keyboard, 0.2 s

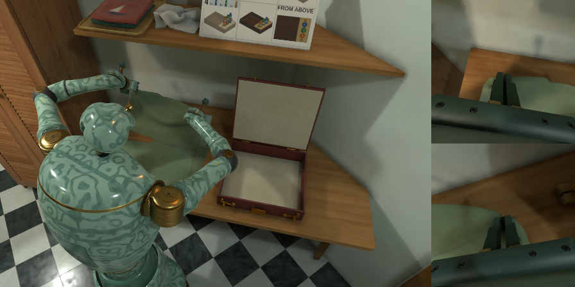R -45 1065 1114, 19 70 68, 96 1 -28, 9. L -397 965 1237, 20 71 67, 96 1 -29, 3. Base. Camera 1184, 1 75 66, 100 -1 0

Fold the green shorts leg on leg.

R> w1 x4 L> x3
